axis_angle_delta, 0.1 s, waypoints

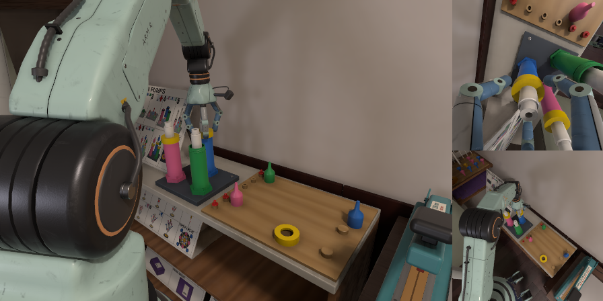R 393 445 166, 0 -1 -100, -100 -5 0, 61, tips 0 -39 146, 33 19 147, -33 19 146. Base. Camera -22 -268 448, 52 75 -40, 81 -59 -5

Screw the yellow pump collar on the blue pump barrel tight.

position: 0.0 0.0 0.0; rotation: 0.01 -0.03 1.00 15.8; gripper: 5.3; thumb: 0.0 0.4 0.0; index: -0.4 -0.2 0.0; middle: 0.4 -0.2 0.0
base: 0.0 0.0 0.0
